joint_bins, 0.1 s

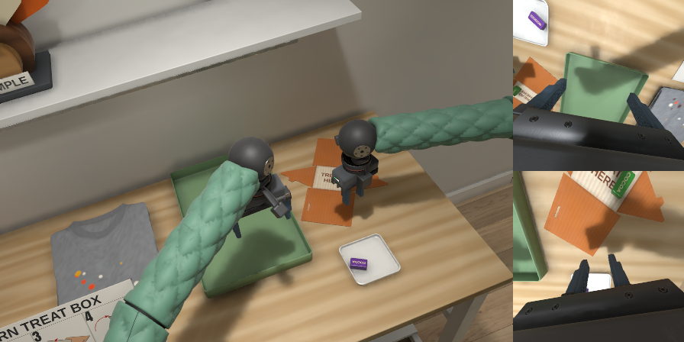R joints 98 24 -92 98 97 -90 62, 760 47 895, 1 0 -100, 20 -98 0, 36. L joints 112 58 -96 110 105 -98 53, 708 311 1003, 0 0 -100, 0 100 0, 110. Torso joints 476. Base. Camera 114 452 1847, 65 -16 -74, -36 -93 -11

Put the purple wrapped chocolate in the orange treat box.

127 128 128 133 127 129 119 82 128 128 128 128 128 129 128 255 130 128 128 128
